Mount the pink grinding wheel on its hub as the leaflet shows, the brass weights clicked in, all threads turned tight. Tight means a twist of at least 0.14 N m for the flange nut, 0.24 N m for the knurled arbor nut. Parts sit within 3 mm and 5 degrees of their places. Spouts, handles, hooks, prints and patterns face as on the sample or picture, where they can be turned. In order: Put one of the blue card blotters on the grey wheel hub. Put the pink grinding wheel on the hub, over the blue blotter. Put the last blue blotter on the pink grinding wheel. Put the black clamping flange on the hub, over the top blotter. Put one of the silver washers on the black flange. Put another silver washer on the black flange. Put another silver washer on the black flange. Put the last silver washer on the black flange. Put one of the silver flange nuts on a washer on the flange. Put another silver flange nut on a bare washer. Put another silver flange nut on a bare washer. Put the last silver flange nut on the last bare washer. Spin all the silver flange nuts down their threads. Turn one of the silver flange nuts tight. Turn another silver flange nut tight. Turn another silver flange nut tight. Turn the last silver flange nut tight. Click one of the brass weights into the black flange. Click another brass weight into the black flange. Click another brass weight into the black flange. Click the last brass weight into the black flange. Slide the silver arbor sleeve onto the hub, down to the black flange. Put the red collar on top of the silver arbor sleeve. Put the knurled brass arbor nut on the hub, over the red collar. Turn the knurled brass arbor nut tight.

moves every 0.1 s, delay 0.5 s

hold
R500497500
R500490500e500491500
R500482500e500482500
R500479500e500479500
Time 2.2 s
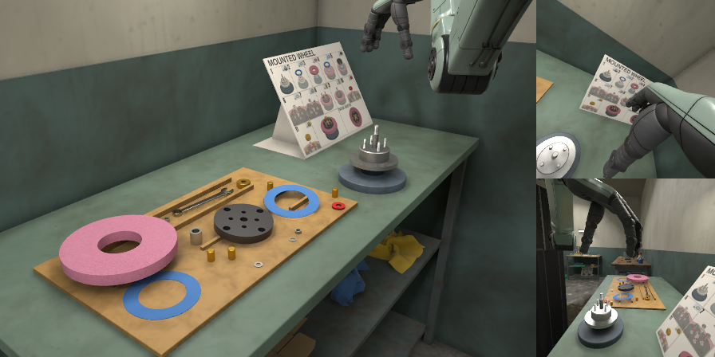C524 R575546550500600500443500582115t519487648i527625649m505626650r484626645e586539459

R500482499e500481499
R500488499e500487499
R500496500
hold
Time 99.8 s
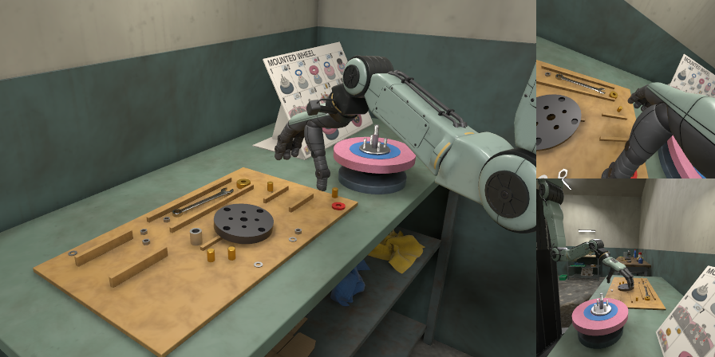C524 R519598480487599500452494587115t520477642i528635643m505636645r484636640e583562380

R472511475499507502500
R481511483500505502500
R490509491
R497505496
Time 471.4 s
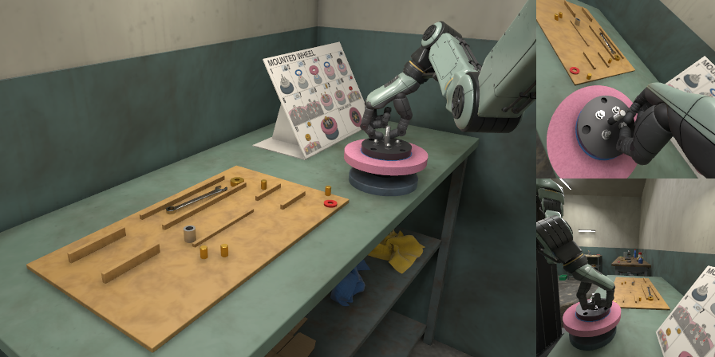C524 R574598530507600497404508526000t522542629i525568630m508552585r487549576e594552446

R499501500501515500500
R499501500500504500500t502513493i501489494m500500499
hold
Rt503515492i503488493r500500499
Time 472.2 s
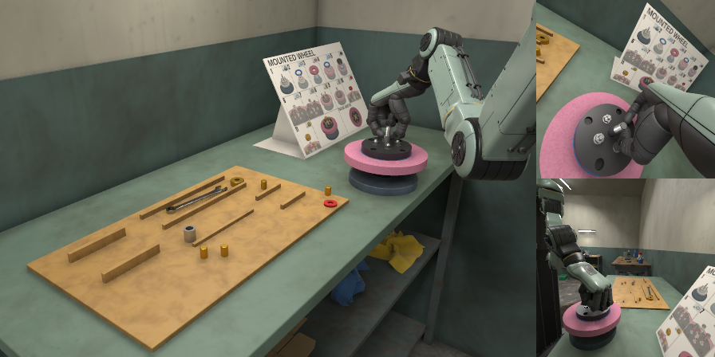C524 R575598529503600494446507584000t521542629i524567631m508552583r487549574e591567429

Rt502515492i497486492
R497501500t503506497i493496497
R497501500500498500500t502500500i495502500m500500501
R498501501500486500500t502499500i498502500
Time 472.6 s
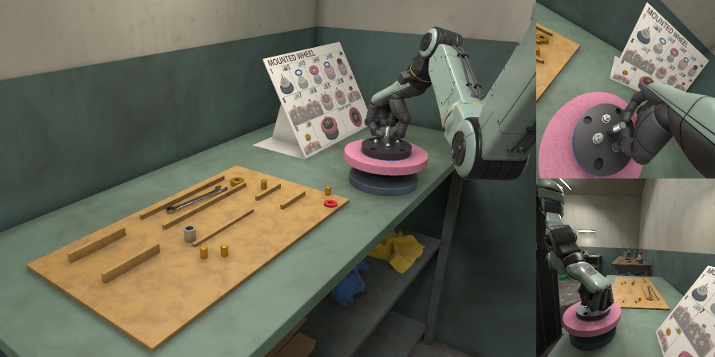C524 R575598530503600494446507584000t522542629i528567631m508552583r487549573e591567429

R498501501500471500500t502499500i500502500
R498501501500462500500t501499500i500502501
R498501500500460500500t501498500i500504500m500500501r500500501
R498501500500460500500t500496500i500505500
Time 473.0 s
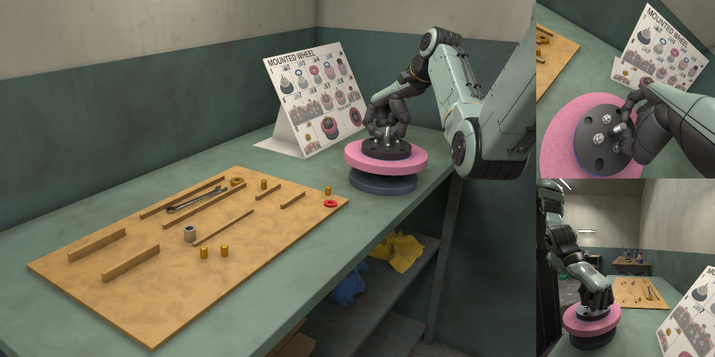C524 R575598529503600494446507584000t520542629i532566631m508552582r487549573e591567429

R499500500500461500500
R499499500499462500500t500497500
R499499499499465500500t500501500i498501500m500500503r500499502
R499499499500468500500t500502500i496501500m500500504r500499504
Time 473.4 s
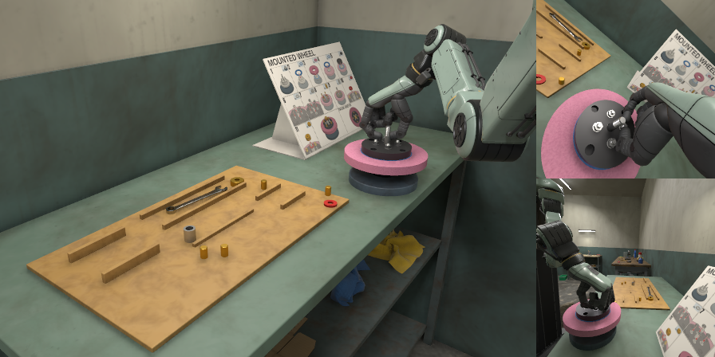C524 R574598529506600496418507557001t522540629i529568631m508552583r487549573e593562436

R499499499500478500500i497501500m500500504r500500504
R499499499500491500500
R500500499500498500500i498500500m500500502r500500502
Rt500501499i499500500
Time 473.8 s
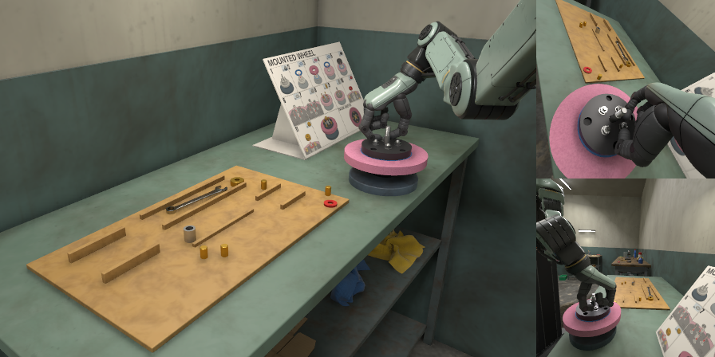C524 R574599529507600500400507501007t522536629i529573631m508552584r487549574e594548450

Ri498500500
Rt500501500i499500500
hold
hold
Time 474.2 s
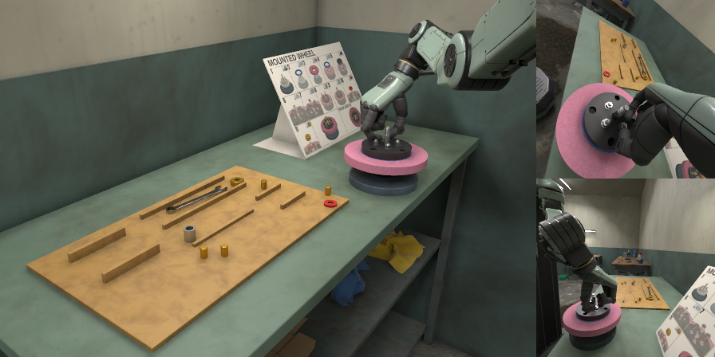C524 R573599529507600502406507468005t522538629i526574631m508552588r487549578e593537457

Rt500501500i500498500
Rt500505500i501495500
hold
Rt500499500i501495500
Ri500495500
Rt500503498i500496498
R500500500500503500500m500500498r500500499
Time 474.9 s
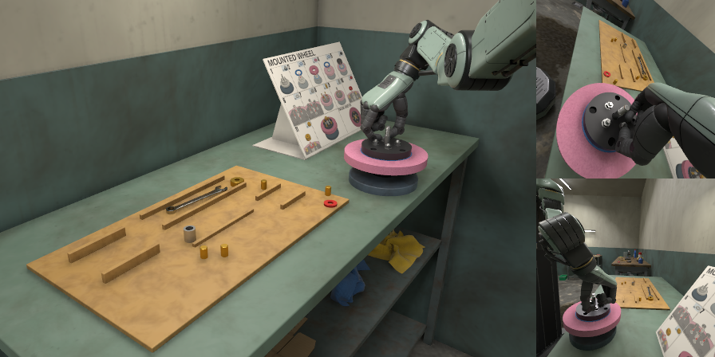C524 R573599529507600502406507468003t522540629i524573631m508552589r487548579e593537457

R501500501500514500500t501506498i501497498r500500498
R501500501500525500500m500500498
R501500500501530500500t501506498i501496498m500500498r500500498
R501500500501533500500i501495498m500500498
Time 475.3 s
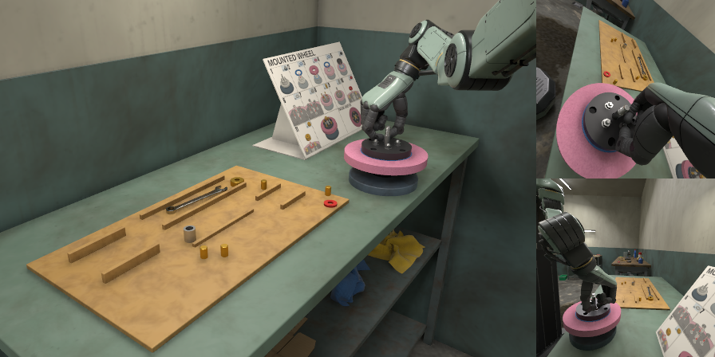C524 R573599529507600502406507468001t522540629i525567631m508552589r487548579e593537457

R501500500500534500500t501507497r500501498
R501500500500534500500t502508496i501494497m500500499
R501501500500535500500
R501501500500535500500t502509496i501492496m500500499
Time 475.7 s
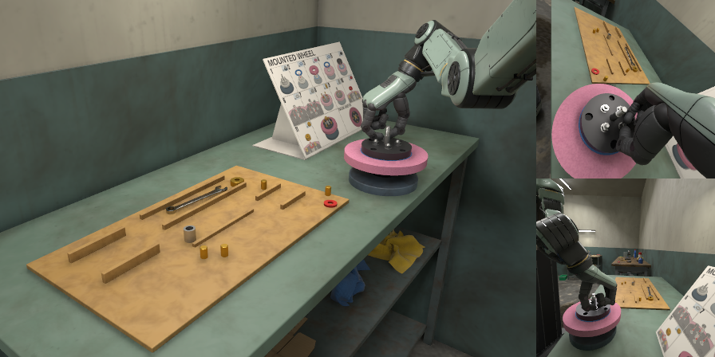C524 R574598530507600500401507488000t522541629i525568630m508552588r487548578e594544453

R501500500501534500500
R501500500501533500500t502511495m500500499r500500499
R500500500500522500500
R499501500500508500500t503512494i502491495m500500499
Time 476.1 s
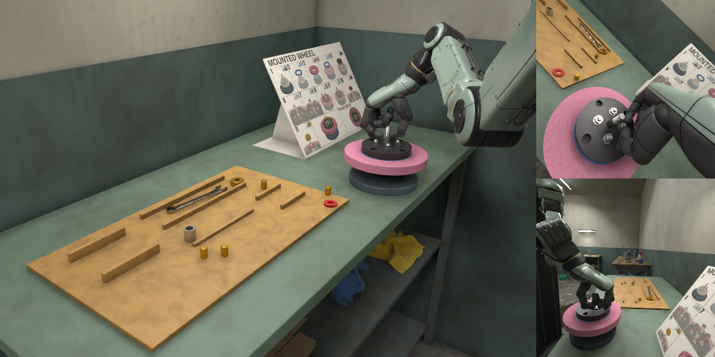C524 R574598530507600496411508544000t521542629i525567631m508552586r487549576e594557441

hold
Rt503513493i501489494m500500499r499500499
hold
Rt502507497i501494497r500500499
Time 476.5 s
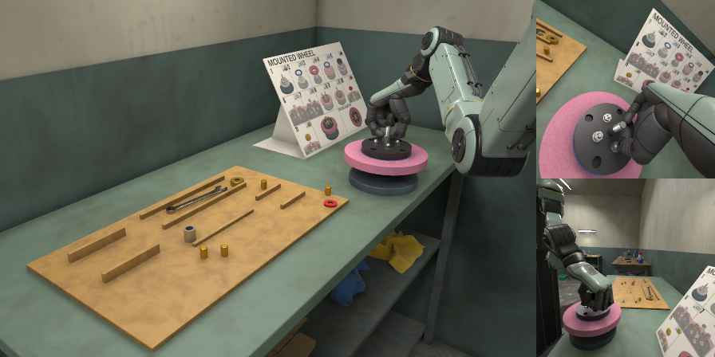C524 R575598529504600494443507582000t521542629i525567631m508552585r487549575e591566430

Rt501500500i501500500r501500501
R498501500500490499500t500499500i501501500m500500501
R497501500500474499500
R498501501500464500500t500499500i500502500
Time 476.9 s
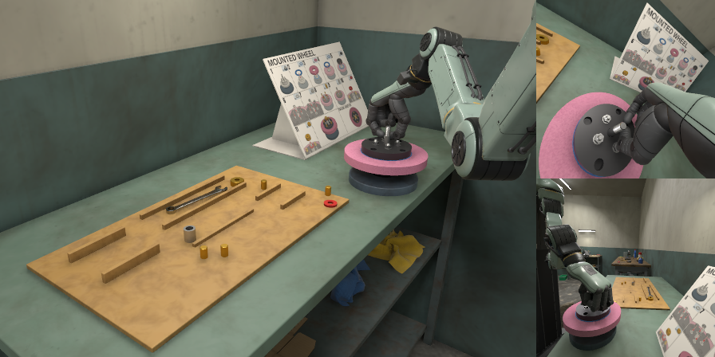C524 R575598529503600494446507584000t521542629i524567631m508552584r486549574e591567429

R499500501500460500500t500499500i500502500
R499500500499459500500t500496500i500504500
R498500500499460500500t500495500
R498499500500462501500t500497500i499504500m500500501r500500501
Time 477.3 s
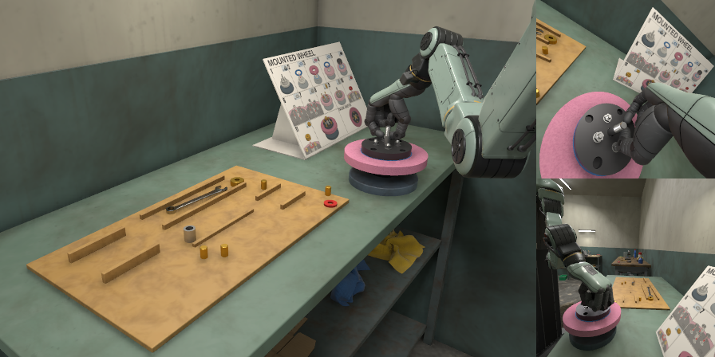C524 R575598529504600494441507580000t522541630i525567631m508552583r487549575e591567430

R499499499500465501500t500501500m500500503r500499503
R499499499500467500500t501503500m500500504r499499504
R499499499500473500500i499500500
R499499499500487500500m500500502
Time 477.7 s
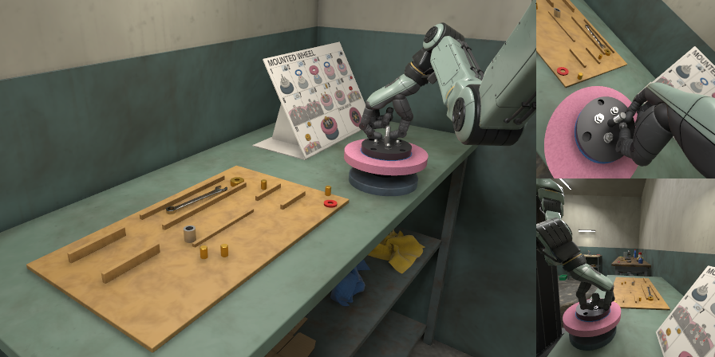C524 R574599530508600498404508527004t522538629i525571631m508552584r487549575e594557441

Rt500501499r500500501
Rm500500501
R501499500500500500500
hold
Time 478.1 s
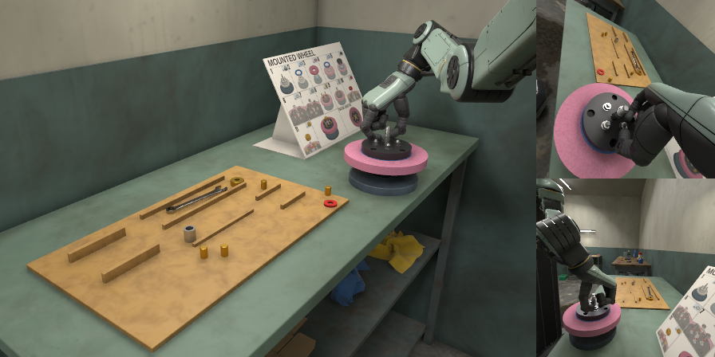C524 R574599529507600502404507474006t522538629i524574631m508552588r487548578e594542454

hold
hold
R499500500i500498499
Rt500504500i501495500
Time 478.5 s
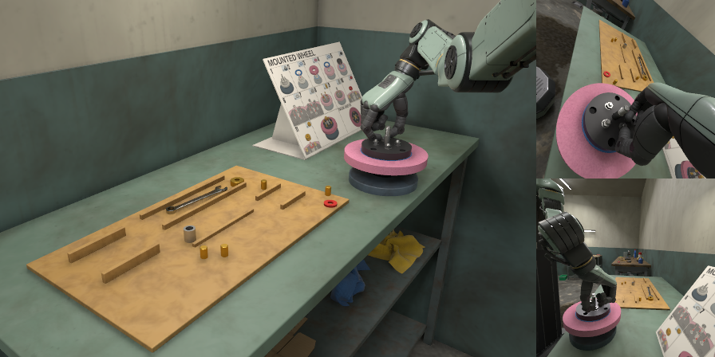C524 R573598529506600503406507468004t522539629i524574631m508552589r486548579e593538457

R500500500i501495500
Rt500504500i501495500
Rt500498500i500495500
Rt500502498i500497498
Rt502515492i503486491m500500498r500500498
Rm500500496r500500496
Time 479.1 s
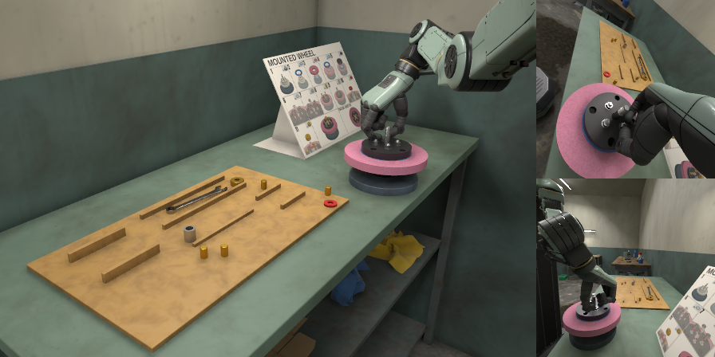C524 R573598529506600503406507468003t522540628i524572631m508552589r486548580e593537457

R501500500500501500500t503517492i502486492
R501501498499511499500i499485491m500500496r500500496
R502502498500525499500t502517491m500500497r500501497
R501502500500533500500t503518490i502484490m500500497
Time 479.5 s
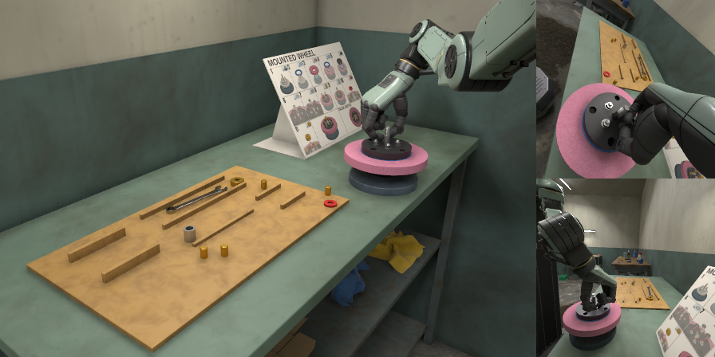C524 R573598529506600503406507468000t522540629i524567631m508552589r486548580e593537457

R501502499500534500500i501483490m500501497r500501498
R501502499500534500500t504519489
R501502500500535500500
R501502500500535500500t504520488i504482489
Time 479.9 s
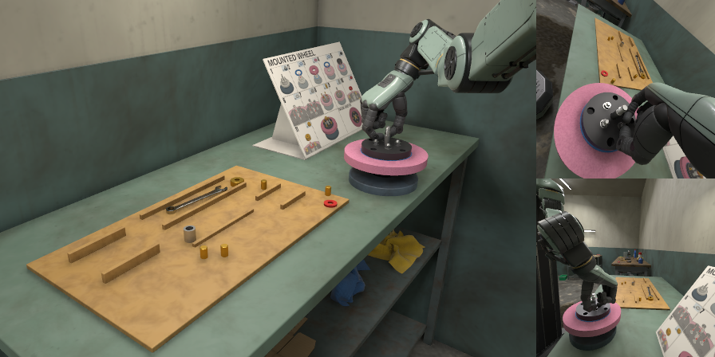C524 R573598530507600502405507471000t522542629i527567631m508552585r486548576e593539456

R500502499500535500500
R500502499500535500500t503521487i504481488m500500499r500501499
R499502499500533500500
R499502499501522500500t503523486i504481487
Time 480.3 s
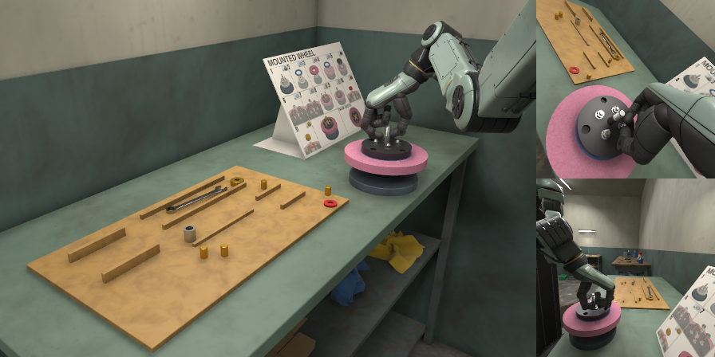C524 R574598530507600498404508526000t521542629i524567631m508553581r486550572e594554444

R498502500501509500500
Rt504524485i504480486m500500499r500500499
hold
R499501501t505525484i504479485
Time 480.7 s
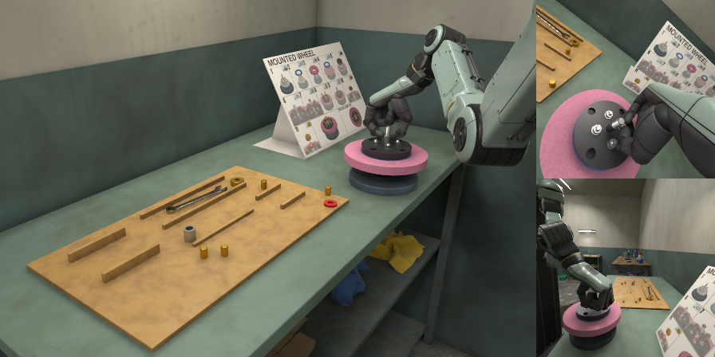C524 R575598530505600494430508571000t522542629i525567631m508553581r486550572e592564433

hold
hold
Rt505526483i504478484m500500499r500500499
hold
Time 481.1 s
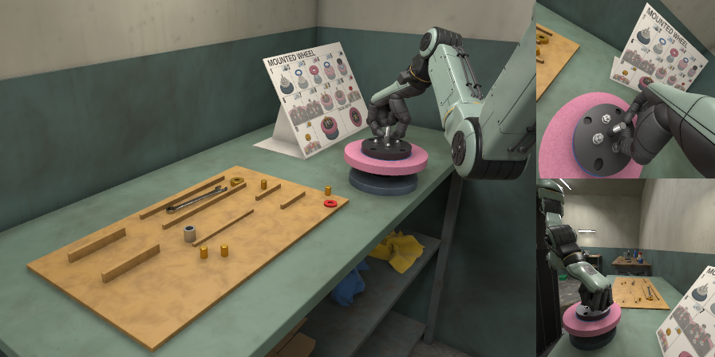C524 R575598529504600494446507584000t521542629i525567631m508553580r486551571e591567429

Rt503516491i502486492
R498502500t500502499i500498499m500500501r500500501
R496502500499492500500t500499500i499501500m500500501r500500501
R496502499499476500500
R497502500500464500500t500499500i499502500
R498501501500461500500t500499500i499502500
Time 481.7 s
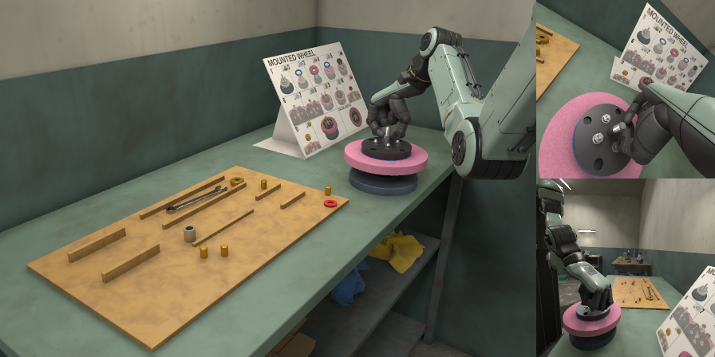C524 R575598530504600494446507584000t522542629i525567631m508553578r486551570e591567429

R498501500500460500500t500495500i499505500
R498500500500460500500i499505500m500499505r500499504
R498499500499461500500t501497500m500500507r500499506
R498499499499464501500t501501500m500500507r500499506
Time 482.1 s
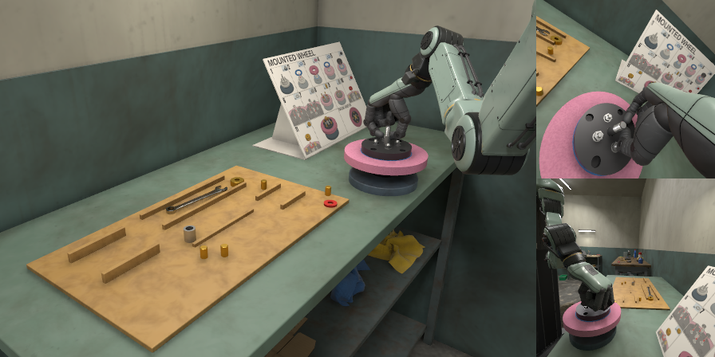C524 R575598529504600494437508578000t521540630i526567631m508553579r486551570e592565432

R499499499500467501500t501503500m500500505r500499505
R500499499500473500500t500503499m500500504
R499499499500485500500r500499502
Rr500500501
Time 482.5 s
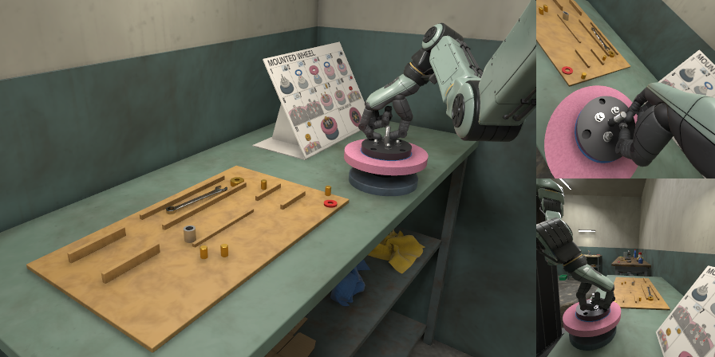C524 R574599530507600498404508528005t521537629i525571631m508553579r486551571e594554445

Rr500500501
hold
hold
hold
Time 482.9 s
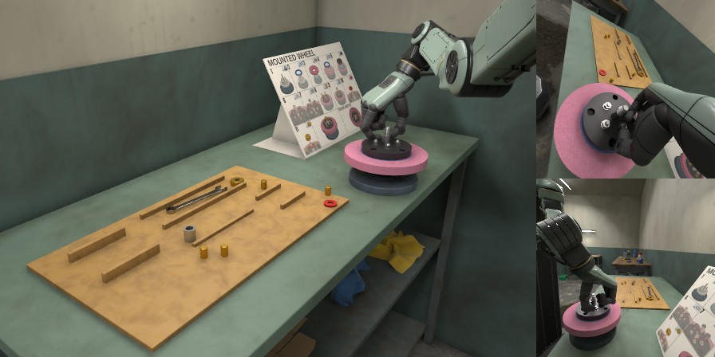C524 R573599529507600502404507471006t522538629i524573631m508552588r486549578e593538456

hold
Rt500502500i500497499
Rt500504500i500494499
Ri500495500
